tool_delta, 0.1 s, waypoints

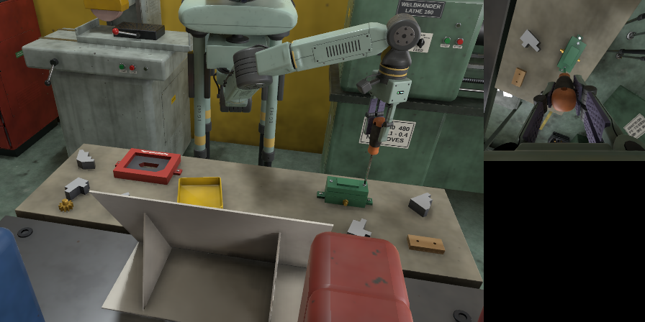R 360 467 894, 0 100 0, -31 0 95, 31. Base. Camera 1594, 2 54 84, 100 -3 0

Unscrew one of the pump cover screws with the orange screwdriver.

R500500503500500487491 B500500500
